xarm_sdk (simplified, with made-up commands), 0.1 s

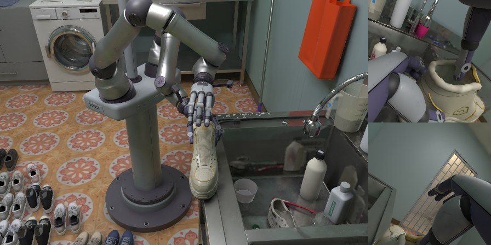R 599 -351 456, 31 -61 -73, 33 -65 68, 106, tips 16 -13 135, 28 115 137, 5 116 138, -18 116 134. L 565 -289 349, 49 -76 -41, -84 -54 0, 60, tips 17 -12 137, 26 -89 138, 5 -88 138, -15 -86 134. Camera 1003 -1015 985, -48 68 -55, 82 57 -1
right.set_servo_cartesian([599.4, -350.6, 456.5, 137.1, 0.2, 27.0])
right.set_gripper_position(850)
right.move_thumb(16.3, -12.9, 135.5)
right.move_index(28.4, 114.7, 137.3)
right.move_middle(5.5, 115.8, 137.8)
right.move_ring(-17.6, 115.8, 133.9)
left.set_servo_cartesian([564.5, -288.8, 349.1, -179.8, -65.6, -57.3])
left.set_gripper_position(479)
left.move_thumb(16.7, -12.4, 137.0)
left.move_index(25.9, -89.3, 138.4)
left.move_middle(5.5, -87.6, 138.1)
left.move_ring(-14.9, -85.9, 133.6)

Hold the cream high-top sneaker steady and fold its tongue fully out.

right.set_servo_cartesian([608.1, -363.5, 467.5, 137.1, 0.1, 27.1])
right.move_thumb(16.4, -12.1, 135.7)
left.set_servo_cartesian([564.8, -288.8, 349.0, -180.0, -65.6, -57.1])
left.set_gripper_position(360)
left.move_thumb(18.7, -44.0, 131.0)
left.move_index(25.0, -71.7, 136.2)
left.move_middle(5.5, -77.0, 135.9)
left.move_ring(-15.0, -81.4, 132.9)
